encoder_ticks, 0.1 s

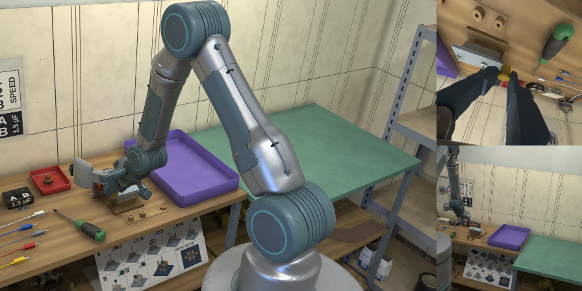R joints 13 43 123 0 -26 0, 612 -134 107, 62 -14 -77, 23 97 0, 22. Torso joints 261. Camera -208 717 930, 44 -76 -48, -82 -55 12
2197,2543,3444,2045,1751,2053,22,261

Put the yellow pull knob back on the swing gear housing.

2227,2533,3401,2047,1806,2048,0,261
